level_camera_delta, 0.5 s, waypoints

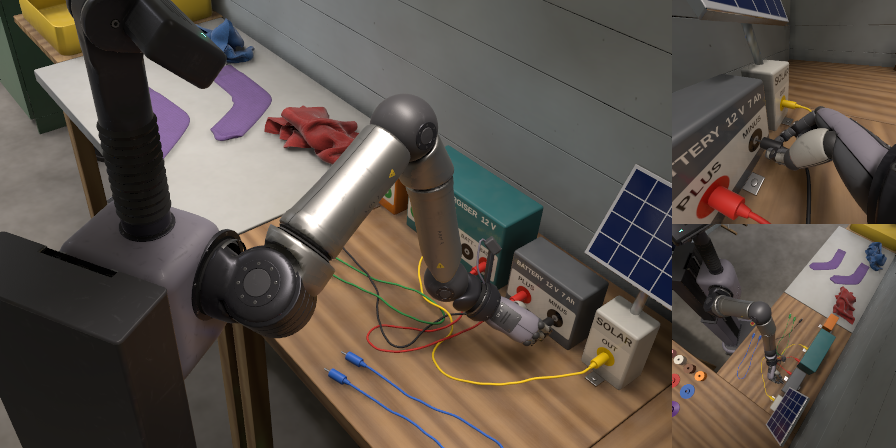R 345 922 867, 61 67 43, 58 0 -81, 3, tips 14 28 105, 13 50 106, 6 38 52, -8 36 46. Base. Camera 974, 0 63 78, 100 0 0

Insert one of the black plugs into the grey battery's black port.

R515499517514515508497t505537480i508466479r500500501 B500500500
